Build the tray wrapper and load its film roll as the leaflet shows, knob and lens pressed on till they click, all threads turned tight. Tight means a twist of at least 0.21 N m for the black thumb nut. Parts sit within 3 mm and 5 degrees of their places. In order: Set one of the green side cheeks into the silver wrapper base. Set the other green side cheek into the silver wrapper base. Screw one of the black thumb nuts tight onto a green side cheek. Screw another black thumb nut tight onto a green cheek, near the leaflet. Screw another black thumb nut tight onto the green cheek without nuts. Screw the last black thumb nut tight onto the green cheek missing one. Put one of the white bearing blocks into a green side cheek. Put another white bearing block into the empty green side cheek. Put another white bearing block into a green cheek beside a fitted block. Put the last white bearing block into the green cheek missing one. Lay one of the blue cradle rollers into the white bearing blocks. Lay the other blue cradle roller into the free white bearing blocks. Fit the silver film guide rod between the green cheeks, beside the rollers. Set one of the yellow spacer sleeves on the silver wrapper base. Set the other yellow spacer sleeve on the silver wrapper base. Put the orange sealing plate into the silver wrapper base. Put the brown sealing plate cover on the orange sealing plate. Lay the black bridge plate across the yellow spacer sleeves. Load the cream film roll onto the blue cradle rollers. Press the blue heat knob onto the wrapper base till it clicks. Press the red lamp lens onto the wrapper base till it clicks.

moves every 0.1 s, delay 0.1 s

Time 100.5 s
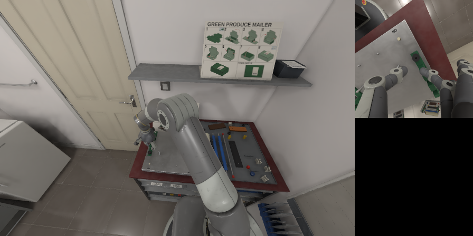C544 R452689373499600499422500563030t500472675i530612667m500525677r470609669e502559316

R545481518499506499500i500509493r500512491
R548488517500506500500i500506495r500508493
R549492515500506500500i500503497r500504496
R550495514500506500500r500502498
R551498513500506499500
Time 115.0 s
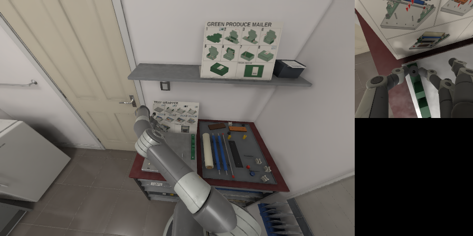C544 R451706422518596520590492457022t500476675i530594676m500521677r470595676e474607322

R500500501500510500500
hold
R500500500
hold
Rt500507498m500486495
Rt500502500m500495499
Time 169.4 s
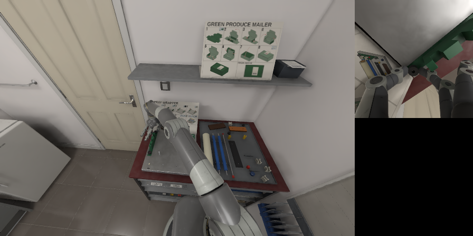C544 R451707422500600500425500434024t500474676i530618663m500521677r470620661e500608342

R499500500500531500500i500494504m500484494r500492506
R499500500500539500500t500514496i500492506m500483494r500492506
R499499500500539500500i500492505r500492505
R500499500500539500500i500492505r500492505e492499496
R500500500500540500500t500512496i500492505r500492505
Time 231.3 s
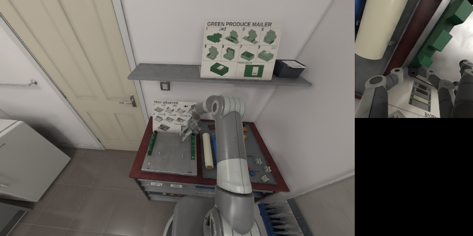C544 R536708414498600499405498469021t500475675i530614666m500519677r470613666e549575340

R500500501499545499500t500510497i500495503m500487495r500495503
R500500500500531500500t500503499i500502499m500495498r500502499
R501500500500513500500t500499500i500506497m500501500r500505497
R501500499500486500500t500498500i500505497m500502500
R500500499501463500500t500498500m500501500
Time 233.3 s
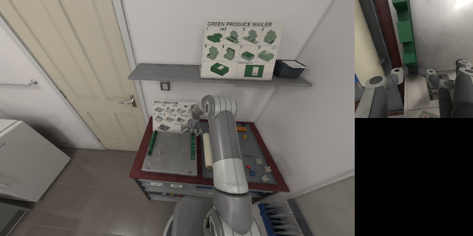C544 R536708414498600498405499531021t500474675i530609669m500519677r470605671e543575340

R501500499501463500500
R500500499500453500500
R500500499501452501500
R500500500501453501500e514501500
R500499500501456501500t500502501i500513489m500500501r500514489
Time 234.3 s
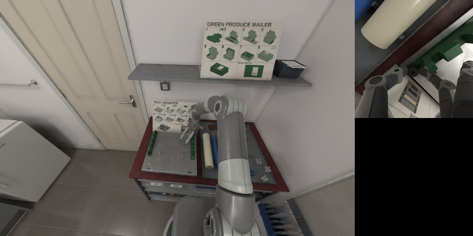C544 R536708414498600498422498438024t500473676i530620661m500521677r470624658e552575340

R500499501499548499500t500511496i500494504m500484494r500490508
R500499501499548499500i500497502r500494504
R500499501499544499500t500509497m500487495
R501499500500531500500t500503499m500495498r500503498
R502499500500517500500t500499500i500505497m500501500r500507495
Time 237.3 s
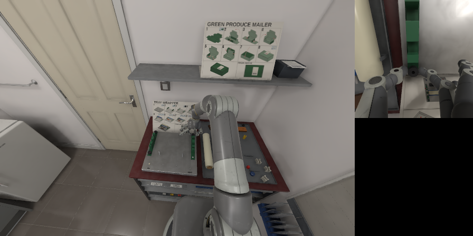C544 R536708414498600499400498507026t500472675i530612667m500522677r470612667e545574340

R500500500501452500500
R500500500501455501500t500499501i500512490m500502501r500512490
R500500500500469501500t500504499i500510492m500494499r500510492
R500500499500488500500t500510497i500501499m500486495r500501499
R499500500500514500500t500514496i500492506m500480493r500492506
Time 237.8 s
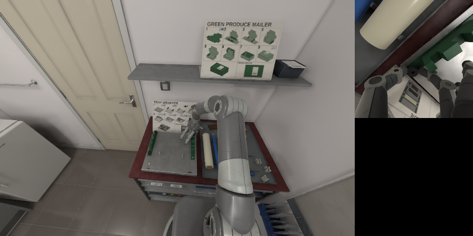C544 R536708414498600498427498431026t500472676i530620660m500522677r470620660e553576340

R499500500499537500500i500492506m500484494r500492506
R499499500499547499500t500513496i500492505m500483494r500492505
R500499501499548499500i500492505r500492505
R500500500499547499500t500512496i500492505r500492505
R500500500499544499500t500509497i500495503m500488495r500495503
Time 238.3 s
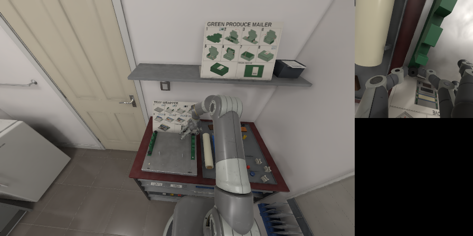C544 R536708414498600498401498487020t500475675i530610668m500519677r470610668e547575340

R500499500500532499500t500503499i500501499m500496498r500501499
R501499500500513500500t500499500i500505497m500501500r500505497
R501500499500486500500t500498500m500502500
R501500499501463500500t500498500
R500500499501454501500t500498500
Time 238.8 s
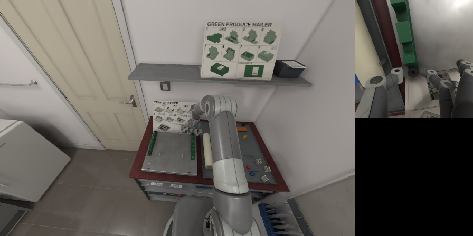C544 R536708414498600498403499524024t500474675i530610668m500521677r470610668e544574340

R500499500501452501500
R500500500501452501500
R500500499500455501500t500503500i500514489m500500501r500514489e511502500
R500500499500469500500i500513490m500498500r500513490
R499500500501487500500t500507498i500505497m500490497r500505497
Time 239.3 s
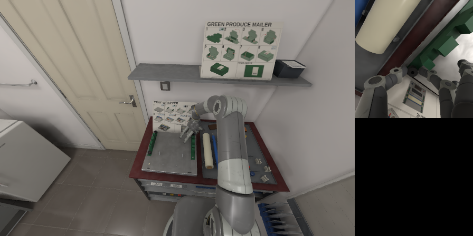C544 R536708414498600498421497439026t500472676i530613665m500522677r470613665e552575340

R499500500500514500500t500512496i500495504m500483493r500495504
R499500501499537500500i500492506m500483493r500492506
R499500501499547499500t500513496i500492506m500483494r500492506
R499499501499548499500i500492505r500492505
R500499501499548499500i500492505m500483494r500492505
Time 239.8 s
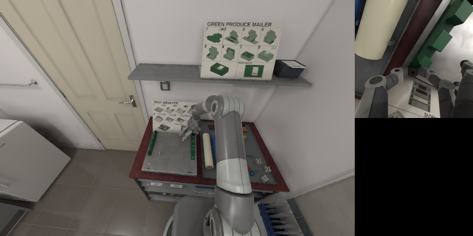C544 R536708414498600498405498469021t500474675i530614665m500519677r470614665e548575340

R501500501500545499500t500509497i500495503m500487495r500495503
R501500501500531499500t500503499i500502499m500495498r500502499
R501499500500513500500t500499500i500505497m500501500r500505497
R502500500500486500500t500498500i500505497m500502500r500505497
R501500499500463500500t500498500
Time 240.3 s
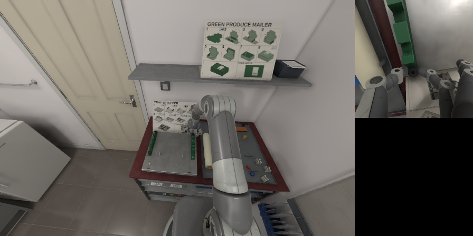C544 R536708414498600499406499534023t500474675i530610668m500521677r470610668e542574340

R501500499501454501500
R501500499501452501500
R499500499501452501500t500501500i500502499m500501500r500502499
R499500500501455501500t500503501i500512491m500502501r500512491
R500500500500469500500t500501500i500510492m500498500r500510492
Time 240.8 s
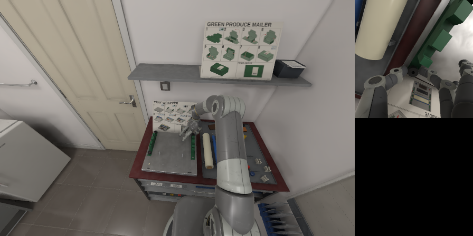C544 R536708414498600499412498453027t500472675i530614666m500522677r470614666e551575340

R499500500500487500500t500506498i500502498m500491497r500502498
R499500500500514500500t500510496i500496503m500484494r500496503
R499500500500537500500t500512495i500494505m500483493r500494505
R499499500499547499500t500512496i500495503m500484494r500495503
R499499501499548499500t500512496i500496503m500483494r500496503e479497500
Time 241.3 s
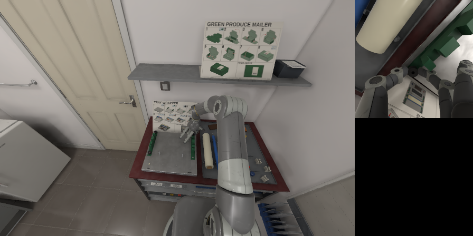C544 R536708414498600499413498452022t500474675i530614666m500519676r470614666e551575340

R499499501499547499500i500496503r500496503
R500499501499545499500t500509497i500496503m500487496r500496503
R501499501500532500500t500503499i500499500m500496498r500499500
R501499500500516500500t500499500i500502498m500501500r500502498
R501499500500506500500t500499500i500505497r500505497
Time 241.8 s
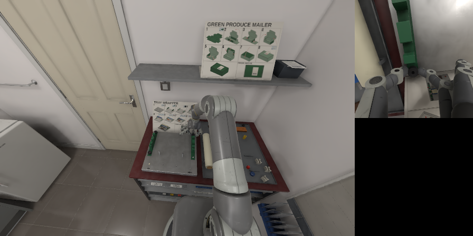C544 R536708414498600498405499532022t500474675i530608670m500519677r470608670e543575340

Ri500503498r500503498
R501500500
Ri500503497r500505496
R501500500500497500500m500499499r500504497
R501500500500484500500i500503498r500503498
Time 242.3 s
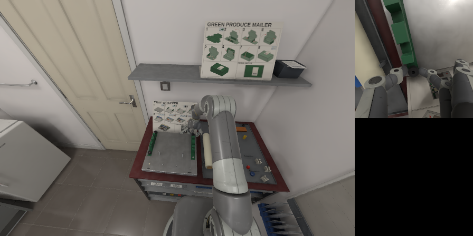C544 R536708414498600499407498537025t500473675i530607671m500521677r470608670e542575340

R501500499500470500500i500502498m500498499
R500500499501463500500i500503498r500503497
R499500499501462501500t500501500i500503498r500504497
R499500499501462501500i500503498r500504497
R501500499501465500500i500504497m500498499
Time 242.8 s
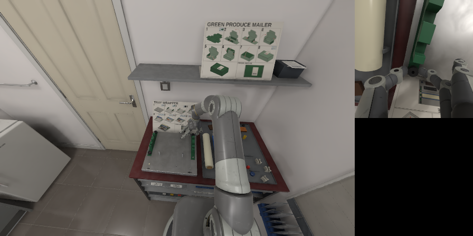C544 R536708414498600499401498483025t500473675i530606672m500521676r470608670e548575340

R500500500500475500500t500502499i500505496r500505496
R499500500500486500500i500503498
R500500500500494500500i500506496m500498500r500505496
R500499500t500503500
Rr500505496
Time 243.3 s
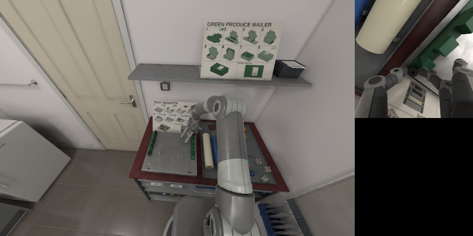C544 R536708414499600498417498445024t500473675i530607671m500520676r470608670e552576340

Ri500516487m500498500r500516487
Rt500510497i500512491m500486496r500513490
R499500500500502500500t500512496i500504497m500484494r500506495
R499500500500516500500t500509497i500495504m500488496r500497502
R500500500500531500500t500511497i500492506m500488496r500495504
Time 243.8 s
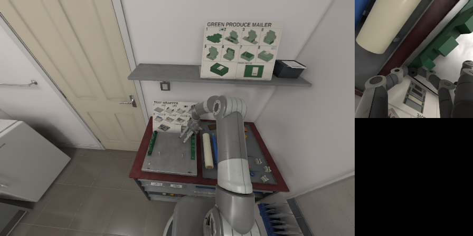C544 R536708414499600498416498446021t500474675i530619662m500518676r470616664e552576340

R500500501499537500500t500513496i500493505m500484494r500497502
R500500501499538499500t500515495i500495504m500480492e483499500
R500500500499538499500t500517494i500495503m500477490r500499500
R500500500500535499500t500519493i500496502m500473488
R501500500500525500500t500521492i500499500m500470486
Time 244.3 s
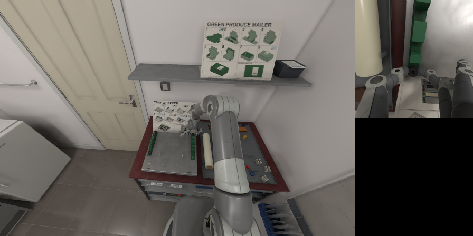C544 R536708414498600498401498511020t500475675i530609670m500519676r470606672e545575340

R501500500500515500500t500522491m500468485
R501500500500507500500
Ri500506496
hold
hold
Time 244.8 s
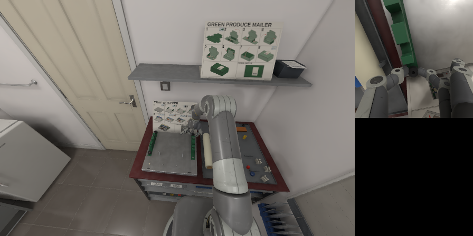C544 R536708414498600499407498536020t500475675i530603674m500519676r470602674e542574340

Rt500511496i500503498m500483493r500503498
Rt500499500i500499500m500499500r500501500
Rt500498500m500501500
Rt500498500i500502499m500501500r500501499
hold
Rt500499500i500507496m500501500
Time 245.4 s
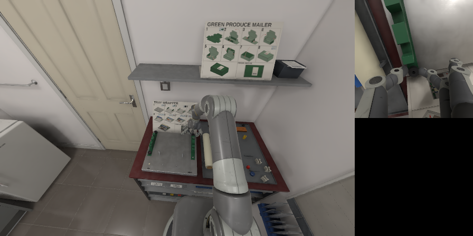C544 R536708414498600499407498536025t500473675i530598676m500522677r470602674e543574340

R500500500500491500500t500501500i500507496m500501500r500505497
R500500500500476500500m500501500
R500500500500466500500t500501500i500504497r500505497
R499500499501463500500i500503498r500504498
R499500499501462501500t500499500i500509494m500501500r500508494
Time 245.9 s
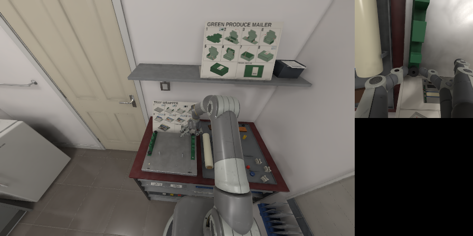C544 R536708414498600498400498498026t500474675i530606671m500523677r470607671e545575340

R500499499500462501500
R500500500500469501500
R499500501501481500500
R499500500501490500500r500506496
hold
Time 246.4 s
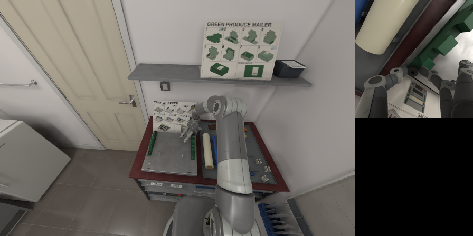C544 R536708414498600499416498446028t500472676i530614666m500524677r470609670e552575340

hold
R500500500t500499500i500510491m500498501r500513489
Rm500497501
hold
Rm500495500
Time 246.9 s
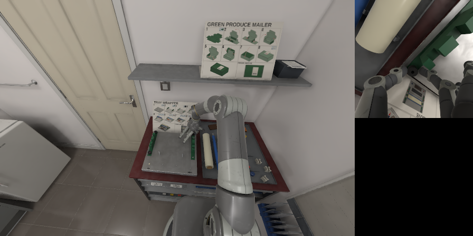C544 R536708414498600499417498445027t500471676i530622659m500522678r470620661e552575340

Rt500503499i500501500m500495498r500503497
Rt500511497i500496504m500485494r500500499
Rt500519494i500493506m500474488r500497502
Rt500523491i500493506m500468483r500495504
R500499500500503500500i500492506m500468484r500495504
R500499500499516500500t500522492i500492506r500496503
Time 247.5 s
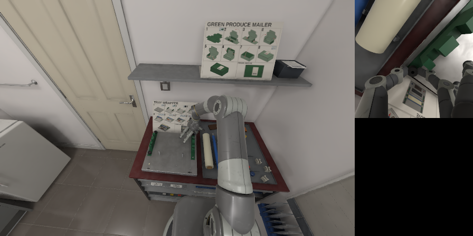C544 R536708414498600499417498445020t500475675i530619662m500517677r470614666e552575340

R500499500499531500500i500492506r500497502
R500499500500537499500i500492505
R500499500500538499500i500492505m500467484r500498501e482497499
R500499500499538500500t500522491i500493504r500498501
R500499500499537500500i500493504m500467484r500497502
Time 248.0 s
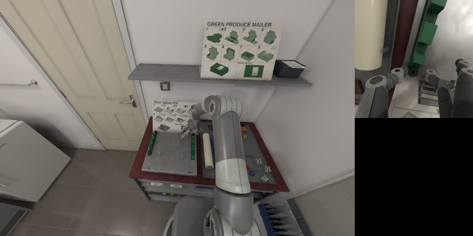C544 R536708414498600499400498495020t500475675i530606671m500518677r470609670e546575340

R501499500499527499500r500495503
R501499502500515499500
R502499503501507500500i500497501r500498501
R503499503r500498501
Ri500497501
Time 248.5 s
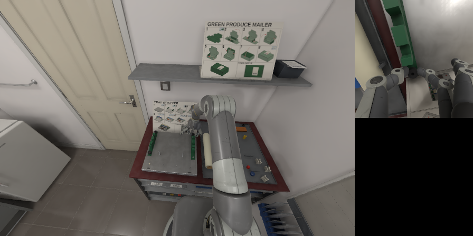C544 R535708413498600498407499536017t500476675i530599675m500517677r470603673e542574340

R504499503500500499500i500496501r500498501
hold
hold
R500500500500500500500r500498501
hold
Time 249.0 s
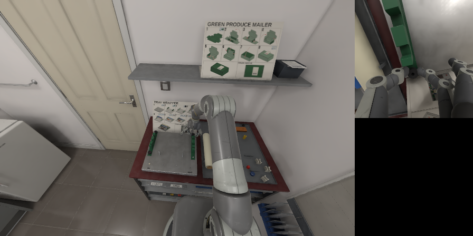C544 R535708413498600498407499536017t500476675i530594676m500517677r470601674e542574340

R501500501
hold
R500500500
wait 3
Rt500520492m500470485r500499500
Rt500510497m500485494
Rt500499500m500500501r500501500
Rt500498500m500501500
Rt500497500m500502500
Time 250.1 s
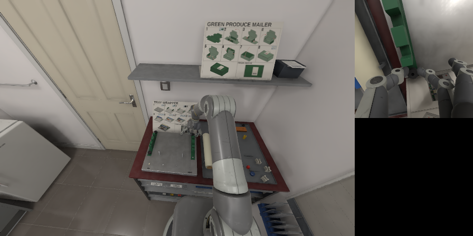C544 R535708413498600498407499536019t500475675i530594676m500517677r470600674e542574340

Rm500502499r500499500
Ri500502499m500503500r500501499
hold
Rt500501500i500505498m500503500r500505497
R501499501501490500500i500517491m500504500r500513492
R503499503501474500500t500500501i500520489m500504501r500515490
R504499503501465500500i500515490r500514490
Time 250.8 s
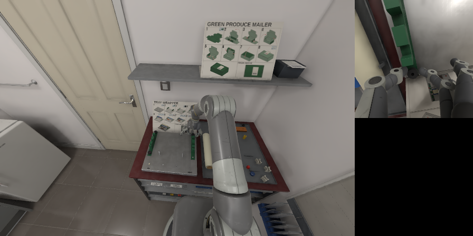C544 R535708413498600498405499531026t500473675i530601673m500523677r470606671e542574340

R502500501501463501500i500510493
R500500499501463501500r500505496
R500500499501463500500i500506495r500504496
R500500500500470500500i500505496r500504496
R500500500500481500500
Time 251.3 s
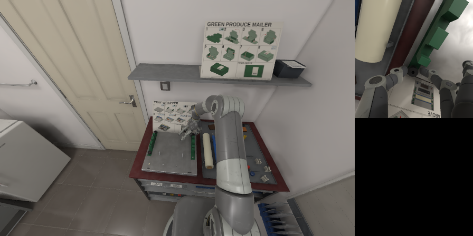C544 R536708414498600499408498461029t500472676i530619661m500525678r470620661e550575340

R500500500500491500500
hold
hold
Ri500501499m500495500r500502499
hold
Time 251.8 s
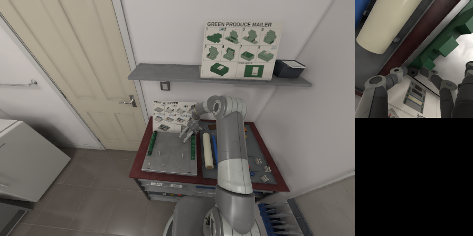C544 R536708414499600498416498445030t500472676i530624658m500525678r470623658e552575340

Rm500495500
Rt500502499m500498499r500499501
Rt500509497i500497503m500490496r500497502
Rt500514495i500493506m500482492r500493506
R500500500500503500500t500511496i500493506m500485494r500493506
R499499500500517500500t500511497i500492506r500492506
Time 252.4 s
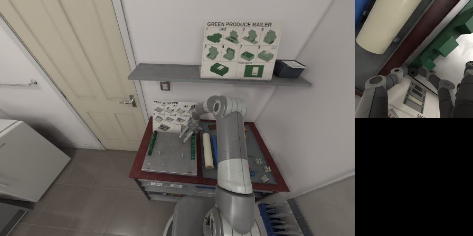C544 R536708414499600498416498445022t500474675i530622660m500519677r470622659e552575340

R499499501500532500500i500492506m500485495r500492506
R499499501500537500500t500512497i500492506m500483494r500492506
R500499502499538499500t500514496i500492505m500479492r500492505
R500500500499538499500t500516494i500492505m500477490r500492505
R500500500500535500500t500510496i500492505m500485494r500492505
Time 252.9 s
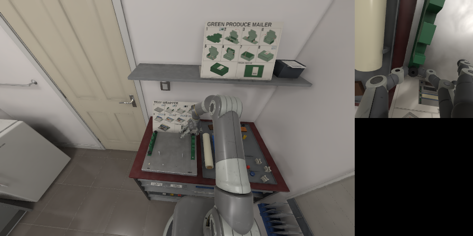C544 R536708414498600498400498497020t500475675i530610669m500519677r470610669e547575340

R500500500500525500500t500512496i500492505m500482493r500492505
R501499502500514499500t500514495i500494503m500479491
R502499502500506499500t500516494i500497501m500476489r500497501
Rt500518493i500499500m500473488
Rt500520492i500497501m500470486r500499500
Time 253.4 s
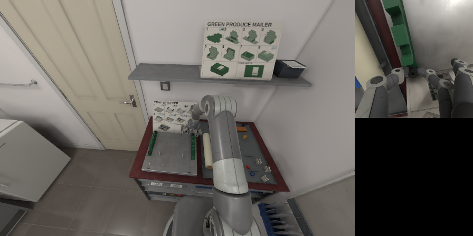C544 R536708413498600498407499536019t500476675i530599675m500518677r470599675e543574340

Rt500521491m500469484r500497501
R500500500500500500500i500496501r500496502
hold
hold
hold
R500500500
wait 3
Rt500519492m500472487
Rt500509497m500487495
Rt500499500m500500501
Rt500498500m500501500
Rt500497500m500502500
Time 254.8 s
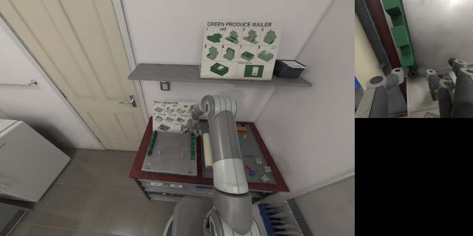C544 R535708413498600498407499536021t500475675i530594676m500519677r470595676e543574340

Rm500502500
Rt500498500i500502499m500503500r500502499
hold
Rt500501500i500508496m500503500r500508496
Rt500500501i500518490m500503500r500517490
Ri500518490m500503501r500519488
Ri500518488m500503501r500516489
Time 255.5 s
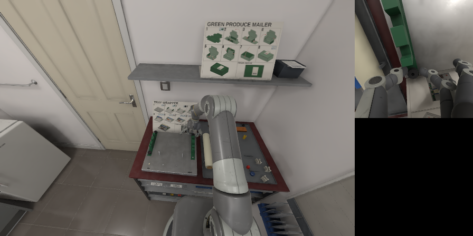C544 R535708413498600498407499537028t500473676i530607669m500524677r470607670e542574340

Rt500499500i500513491r500513490
Ri500509493m500501500r500509493
R501499501501489500500
R503498503501473501500i500501499
R503498502501464501500i500504496r500501499
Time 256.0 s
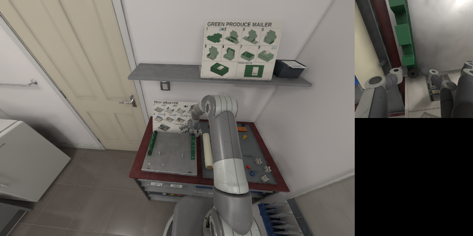C544 R536708413498600499403499524031t500472676i530621660m500526678r470624657e543574340

R502500501501462500500
R499500500500462500500i500504496
R499500499500463501500i500504496
R501500500501471501500i500503497
R501500500501483500500
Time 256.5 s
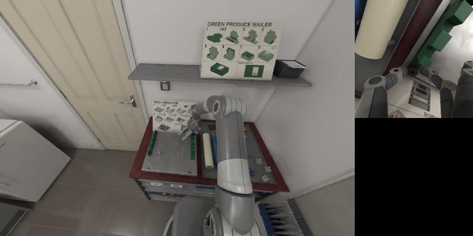C544 R536708414498600498411498455031t500471676i530622660m500526678r470625657e551575340

R499500500500492500500i500503497
hold
Rt500501500
Rt500501500m500499500
Rt500501500m500496500
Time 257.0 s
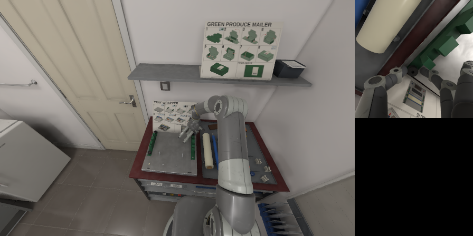C544 R536708414498600498417498445031t500471676i530621660m500526678r470625657e553575340

Rt500500499
Rt500500499m500496500
Rt500499500m500496500
Rm500496500
Rt500504499i500503497m500495498r500499501
Rt500513496i500500499m500482493r500494505
Rt500517495i500496503m500477490r500493506
R501499500500511500500t500512496i500493505m500482493r500492506
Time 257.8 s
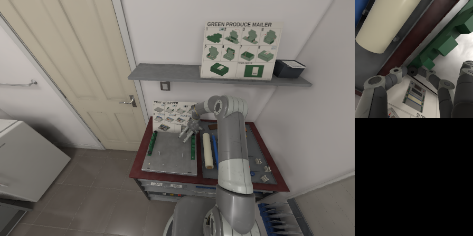C544 R536708414498600498417498445023t500472675i530619662m500519677r470623658e553575340

R500499500500527500500t500513496i500494504m500481492r500492506
R500499501499536499500t500513496i500497502m500479492r500492506
R500499502499538499500t500515495m500476490r500492505
R500500502500538499500t500516494i500502498m500474488r500492505
R501499500500538499500t500510497i500502499m500483493r500492505
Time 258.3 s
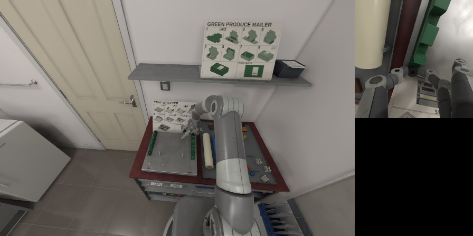C544 R536708414498600498400498491020t500475675i530606672m500518677r470611668e548575340

R501499499499530500500t500512496m500480492r500492505
R501500501500518500500t500515495m500476489r500492505
R502500502500509499500t500517494m500473487r500493503
Rt500519493m500470485r500496502
Rt500520492m500468484r500497501
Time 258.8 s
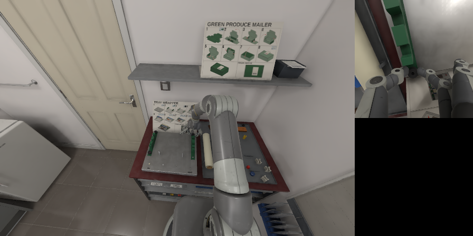C544 R535708414498600498407499536018t500476675i530606671m500518677r470599675e544574340

R503499503r500497501
R500500500500500500500
hold
R501500501
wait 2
R500500500
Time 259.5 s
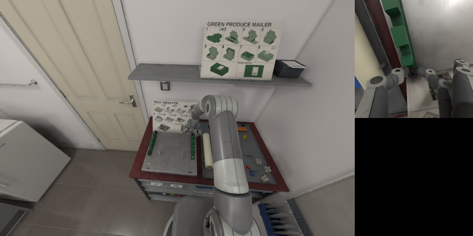C544 R535708413498600498407499537017t500476675i530606671m500517677r470594676e544574340

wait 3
Rt500512496m500480492
Rt500502499i500501500m500496499
Rt500499500m500501500
Rt500498500m500502500
Rt500497500i500500501m500503500
Ri500500501
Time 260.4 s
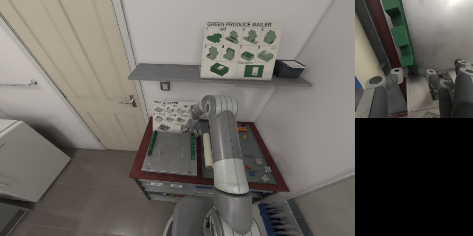C544 R535708413498600498407499537022t500474675i530607671m500519677r470594676e543574340

Ri500499501
Rt500501500i500501499m500502500r500502499
Rt500501500i500510493m500504500r500515492
Rt500500501i500511492m500504500r500517491
Ri500511492m500504501r500517490
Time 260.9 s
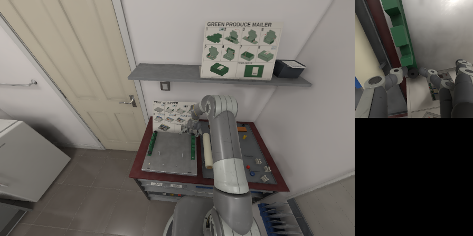C544 R535708413498600498407499537027t500473675i530611668m500523677r470602673e543574340

Ri500509493r500515490
Rt500499500i500508493r500513490
Rr500509492
Ri500504496r500505495
Ri500504496
